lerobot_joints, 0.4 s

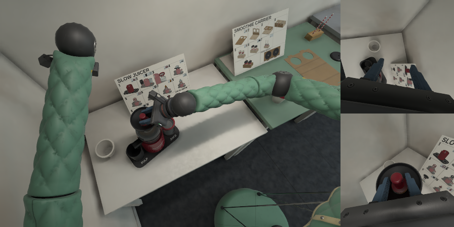R joints 60 12 -68 101 -146 62 33, 799 264 335, 55 58 -60, 73 -68 0, 40. L joints 84 46 -68 88 -119 97 -89, 951 371 512, 37 21 -90, 79 -58 19, 67. Torso joints 797. Base. Camera 454 347 972, 40 -25 -88, -61 -79 -5
{"right_j1.pos": 59.8, "right_j2.pos": 12.2, "right_j3.pos": -68.0, "right_j4.pos": 100.6, "right_j5.pos": -146.0, "right_j6.pos": 62.2, "right_j7.pos": 33.4, "right_grip.pos": 36, "left_j1.pos": 84.4, "left_j2.pos": 45.7, "left_j3.pos": -68.1, "left_j4.pos": 87.8, "left_j5.pos": -119.1, "left_j6.pos": 97.2, "left_j7.pos": -89.0, "left_grip.pos": 61, "t1.pos": 797.3, "forward.pos": 0.0, "left.pos": 0.0, "turn_left.pos": 0.0}

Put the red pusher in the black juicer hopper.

{"right_j1.pos": 60.3, "right_j2.pos": 16.1, "right_j3.pos": -66.3, "right_j4.pos": 108.2, "right_j5.pos": -144.3, "right_j6.pos": 66.5, "right_j7.pos": 34.9, "right_grip.pos": 73, "left_j1.pos": 84.4, "left_j2.pos": 45.7, "left_j3.pos": -68.1, "left_j4.pos": 87.8, "left_j5.pos": -119.1, "left_j6.pos": 97.2, "left_j7.pos": -89.0, "left_grip.pos": 61, "t1.pos": 797.3, "forward.pos": 0.0, "left.pos": 0.1, "turn_left.pos": 0.0}
